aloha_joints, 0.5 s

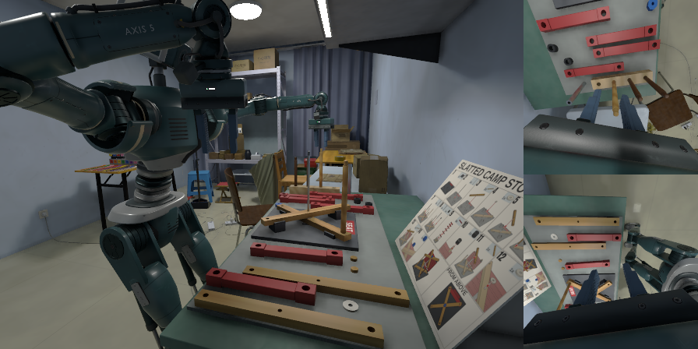R joints 115 68 -93 111 116 -100 -56, 377 -281 336, -6 18 -98, -97 -23 1, 43. L joints 117 62 -117 63 -78 92 -113, 501 524 274, 1 2 -100, -93 38 -1, 35. Torso joints 425. Base. Camera 604 -720 375, -31 93 -19, 95 31 -3
[2.036, 1.078, -2.049, 1.102, -1.368, 1.601, -1.981, 0.32, 2.001, 1.191, -1.619, 1.941, 2.029, -1.746, -0.983, 0.39, 0.425, 0.000, 0.000, 0.000]

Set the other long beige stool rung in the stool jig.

[2.010, 1.047, -2.104, 0.866, -1.313, 1.595, -2.071, 0.32, 2.002, 1.190, -1.618, 1.940, 2.030, -1.747, -0.982, 0.39, 0.425, 0.000, 0.000, 0.000]
